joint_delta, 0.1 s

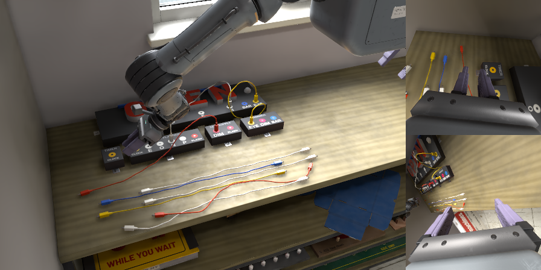R joints -53 50 34 132 -73 -5 -70, 210 -319 240, 13 51 -85, -18 -83 -53, 94. L joints -10 61 -40 94 0 -77 -48, 298 580 85, 11 75 -65, 99 -16 -1, 25. Torso joints 627. Base. Camera -694 686 897, 74 -27 -62, -34 -94 0

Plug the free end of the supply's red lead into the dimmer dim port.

R501500499500501499500500 L487459562401481540503500 B500500500
